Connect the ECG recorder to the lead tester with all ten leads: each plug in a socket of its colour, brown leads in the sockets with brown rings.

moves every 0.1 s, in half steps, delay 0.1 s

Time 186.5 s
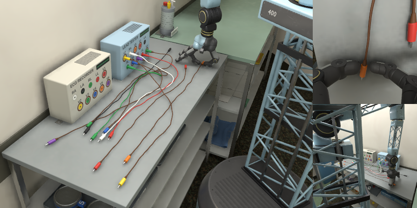C535 R571695623499599513406495535015t500480656i530625657m500518660r470625657e567512614

Rt500503501m500495500
hold
Rt500503501m500495500
Rt500503502m500496501
Rt500501500m500495498r500499501
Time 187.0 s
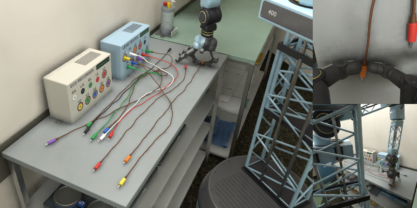C535 R571695623499599513406495535008t500483656i530625657m500514660r470625657e567512614

Rt500509495i500497503m500482489r500496503
Rt500517489i500493506m500471478r500493506
Rt500519487i500491507m500469475r500492506
Rt500521487i500490508m500468476r500492506
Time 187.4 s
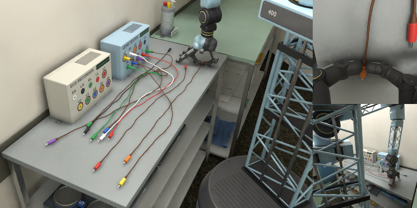C535 R571696623499599513406495535004t500484656i530620662m500511658r470620661e567512614

Ri500492506r500492506
Ri500492506r500492505
Rr500492505
Ri500493505r500492505
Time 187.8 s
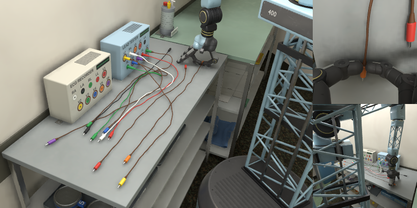C535 R571695624498599513406493535003t500485656i530615665m500511659r470610668e569512615

R502504498499500496500r500492505
R502500498r500492505
R502496498r500492504
R504490498
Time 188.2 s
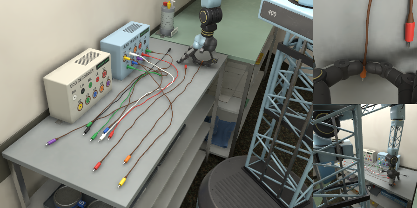C535 R571695624498599514406493535003t500485656i530612668m500511659r470602673e569511615

R504484498
R502480498i500498501r500495502
R500478500
hold
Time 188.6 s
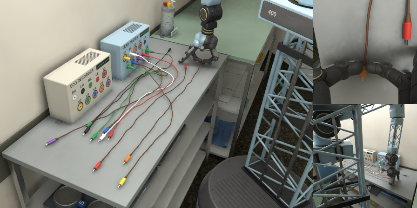C535 R571692623499599513406494535003t500485656i530605672m500511659r470596675e568509613

R500494502
hold
hold
Ri500509494r500507497
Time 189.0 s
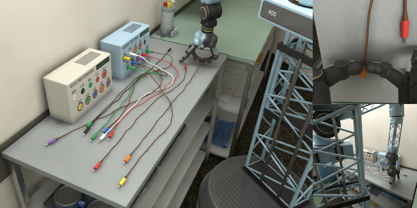C535 R571690624499599513406495535003t500485656i530603674m500511659r470595676e568507612

Rr500519489
Ri500509494r500522487
Ri500509494r500521486
Ri500508494r500515488
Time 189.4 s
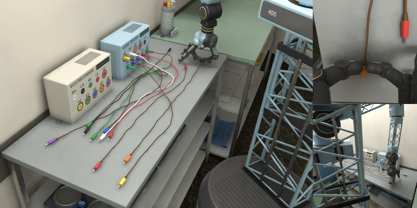C535 R571690624499599513406495535003t500485656i530609669m500511659r470617663e568507612

Ri500509493r500509492
Ri500508493
Ri500508493r500505495
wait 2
R497482494500492500500
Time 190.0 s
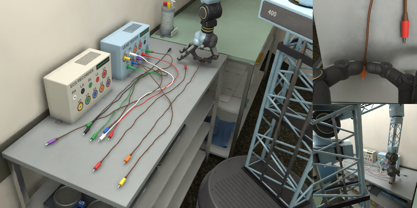C535 R571690624499599513406495535003t500485656i530614666m500511659r470623659e568507612

R491464489500482500500
R478452483500470502500
R466454474500462502500
R448452470500452502500
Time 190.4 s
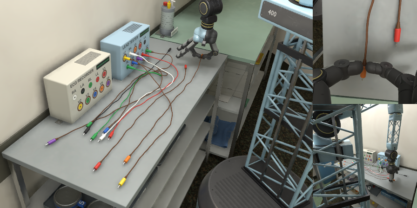C535 R568683621497599513402494520003t500485656i530614666m500511659r470623659e568501609

R431452466500446500500
R413450465500442500500
R401452464500442502500
R391456465498442502500
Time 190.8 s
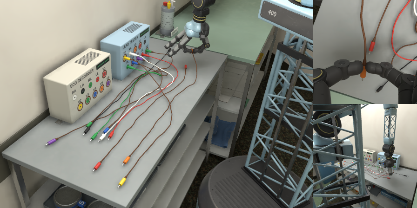C535 R553674614492599511402494482003t500485656i530614666m500511659r470623659e564492599

R385462464498444502500
R379466465498444502500
R381472465498444502500
R387480468497444504500
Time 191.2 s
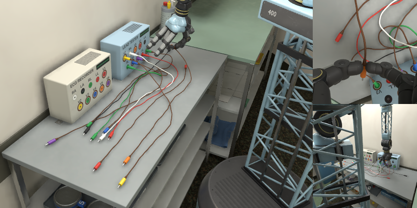C535 R526665606487599505420493440003t500485656i530614666m500511659r470623659e560485589

R397488469497444504500
R414500471496446502500
R430508473498448502500
R451518478498456502500
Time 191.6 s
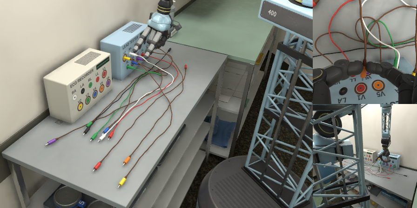C535 R508665599486599498449491414003t500485656i530614666m500511659r470623659e560490593

R466522486498466502500
R475524493498478502500
R482522498498486502500
R490514499
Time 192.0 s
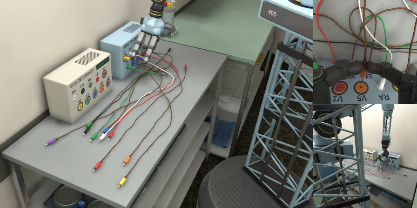C535 R502669598485599495466490406003t500485656i530614666m500511659r470623659e559496597

hold
hold
hold
R487498508499504496500e491504495
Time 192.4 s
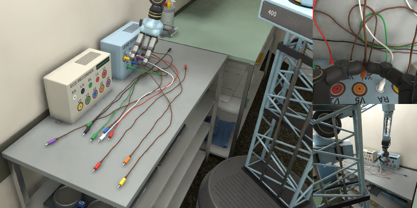C535 R501670597485599494467490406003t500485656i530614666m500511659r470623659e559497598

R474500515497510494500e487512496
R468500514497508494500e490516501
R475500513
R481498510
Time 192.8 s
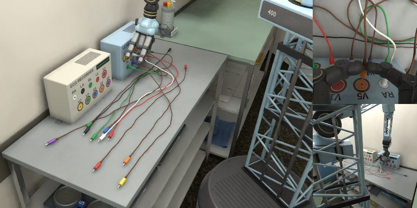C535 R496670600488599493462489408003t500485656i530614666m500511659r470623659e557500598

R483500508
R481500506502500504500
R483498508503500506500
R489496505i500508493r500506494
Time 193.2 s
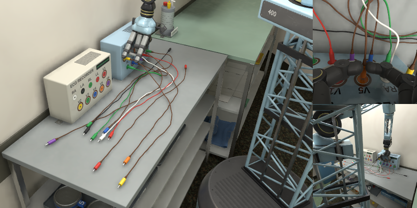C535 R493670602487599494463490408003t500485656i530614666m500511659r470623659e557501598

Rr500507493
R490494503i500508493
Ri500508493r500507493
Ri500508493r500507493
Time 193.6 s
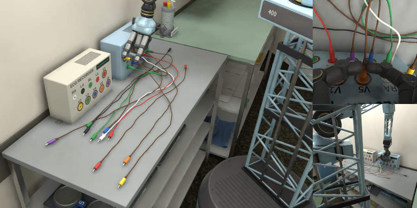C535 R493670602486599495464490407003t500485656i530618663m500511659r470625657e557501598

Ri500508493r500507493
R486494504501500504500
R481490506503496506500
R477490507503496506500
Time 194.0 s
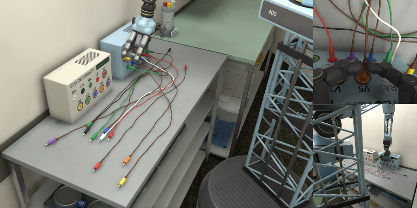C535 R493670602485599495465490407003t500485657i530624658m500511659r470630652e557501598

R475490507501496504500r500495505
Ri500502498
R479492507
R479492507500502502500r500498502
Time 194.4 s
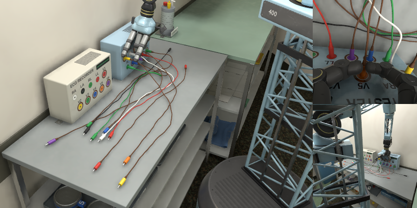C535 R491670602484599495468490406003t500484657i530624657m500510659r470627654e557501599

Rr500500499
Rr500502498
hold
Rt500518488m500472479r500500501
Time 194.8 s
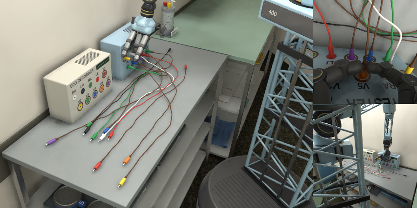C535 R491670602483598495468490406003t500484657i530624658m500510659r470628654e558501599

R485492506t500508496i500501499m500487493r500499501
R492492503t500499500i500501500m500499500r500497502
R496492501m500501500r500497502
R500494500r500496503
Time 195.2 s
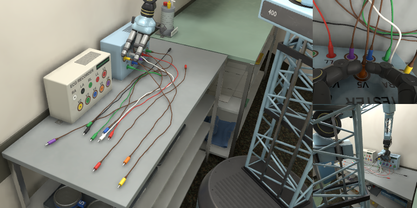C535 R491669602482598495468490406005t500482659i530623658m500510660r470626656e558500599

R502496500t500500499i500500501m500502500r500496504
R502494500t500499499i500498503m500503500r500503497
R504488498t500495499i500500501m500507500r500505495
R508480497t500496499i500501499
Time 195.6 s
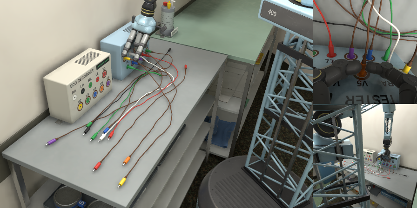C535 R492668602482598495468490406010t500480658i530623659m500514659r470622659e558499598

R520474497500508500500t500498500
R534472498500516500500r500503497
R551478504500528498500t500501501
R566484510500536498500
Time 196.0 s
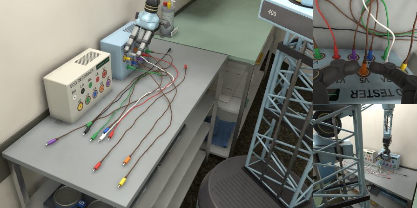C535 R496663602482598497461490409016t500478657i530623659m500518660r470622659e560494596

R585492517502546498500t500501500r500503497
R602498523502554498500
R610504526501558496500i500503497
R616510528501560496500r500503497
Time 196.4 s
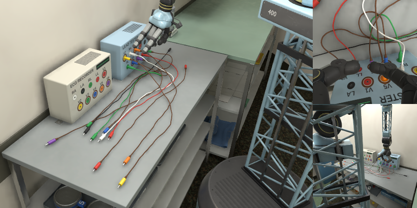C535 R517662606483599504428491431016t500479658i530623659m500518660r470621660e562485590

R616520526501560494500
R611530520499558494500
R595542514499556494500r500503497
R576552509501552496500
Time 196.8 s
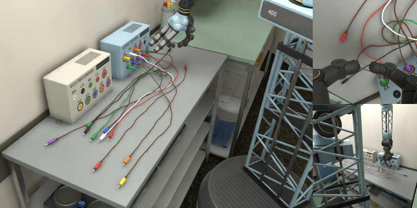C535 R538666610488599509408492461016t500479658i530623659m500518660r470620661e562484590

R551554502501546496500r500503497
R532550498499538496500r500503497
R518540498500526498500r500503497
R510532499500516498500r500503497
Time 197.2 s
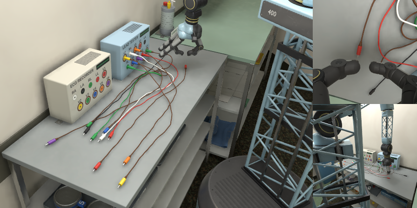C535 R547677611493599512401494492016t500479658i530622659m500518660r470618663e557493593

R504520498502508500500r500503497
hold
R500500498500500500500
hold
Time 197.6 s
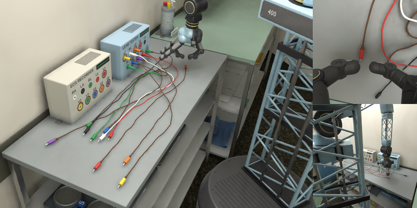C535 R548680611494599512400495497016t500479658i530622659m500518660r470616665e554497593

Rr500506495
R500502498
R502516498
R502534498r500505496
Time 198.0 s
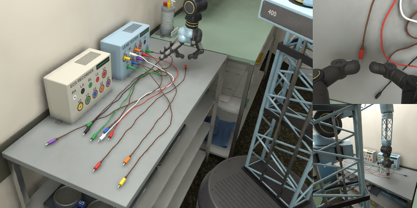C535 R548681611494599512400495497016t500479658i530622659m500518660r470618663e554497593

R502550498r500505496
R502554500r500505496
R504550499r500504496
R502540500
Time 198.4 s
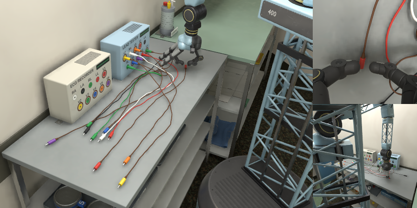C535 R549691611495599512400495497016t500479658i530622659m500518660r470622659e551506596

R500528498
R500518498
R502510498
hold
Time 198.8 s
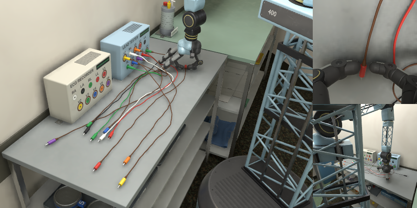C535 R549695611494599512400495497014t500480656i530622659m500518659r470625656e550512597

Rt500499502m500501501
hold
Rt500498503
hold
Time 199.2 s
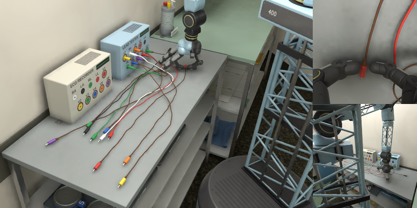C535 R549695611495599512400495497014t500480656i530622659m500518659r470625656e550512597

Rt500498504
hold
Rt500497504m500501501
Rt500498503i500502498
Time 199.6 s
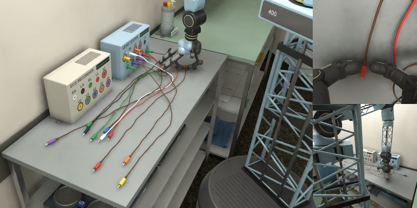C535 R549695611495599512400495497015t500481657i530622659m500518660r470625656e550512597

Rt500502501m500496500
Rt500503501m500495500
hold
Rt500503501m500495500
Rt500499501m500499500
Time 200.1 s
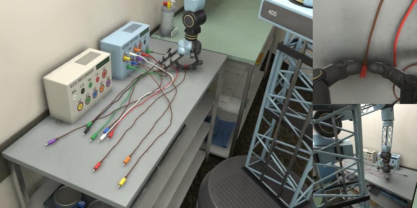C535 R549695611495599512400495497008t500483657i530621660m500514660r470625656e550512597

Rt500508496i500501499m500485491r500495504
R500508500t500516490i500497502m500472481r500493506
Rt500521487i500494505m500467474r500493506
Ri500492506m500468476r500492506
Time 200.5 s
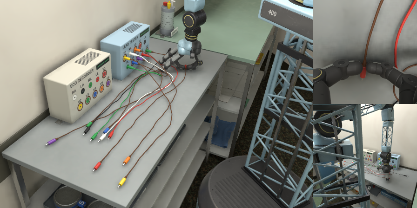C535 R549696611494599512400495497004t500484656i530619662m500511658r470621660e550512598

Rt500521487i500492506m500468476r500492506
Ri500492506r500492506
Rt500521487i500493505m500467475r500492505
Ri500493505r500492505
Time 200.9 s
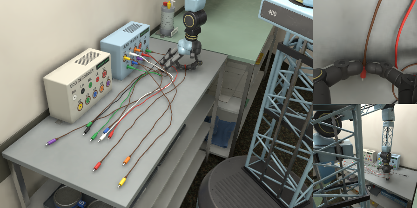C535 R548695611493599512400493497003t500484656i530615665m500511658r470614665e551512599

Rt500522486r500492505
R504504499r500492505
R504500499
R504494499m500466474r500492505
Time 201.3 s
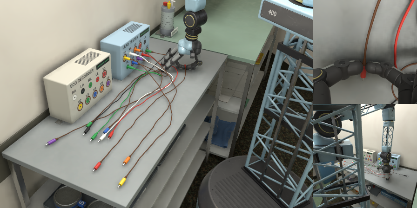C535 R548695611492599512400492497003t500485656i530613667m500511659r470609669e551512599

R504486499
R504482499t500522485i500497502m500465472r500492505
R502480500m500465472r500493504
R500484502t500520487i500500499m500469477r500493503
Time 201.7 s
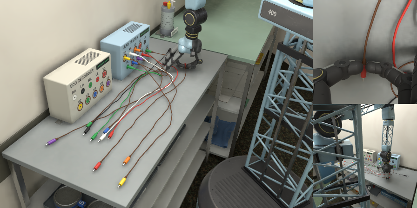C535 R549693610493599512400494497003t500485658i530606671m500511660r470602673e551510598

Rt500518489i500498501m500473481r500493503
Rt500515492m500478486r500493503
R500500498t500512493i500503498m500481488r500494502
Ri500506496r500497501
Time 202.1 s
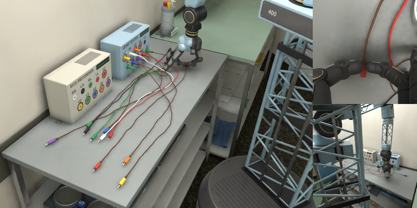C535 R549691611494599512400495497003t500485658i530600675m500511661r470593677e551508596

Ri500507496m500481488r500500499
hold
Ri500509494r500511495
Ri500510493r500520490
